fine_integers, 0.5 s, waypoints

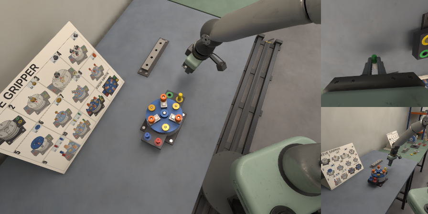R 524 201 67, 17 10 -98, -52 86 0, 14. Base. Camera 155 464 686, 37 -14 -92, -34 -94 1
52366,20091,6728,-7884,28399,788,1353,0,0,0

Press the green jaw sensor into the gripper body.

47951,26873,11545,2812,34453,585,13,2,-9,1
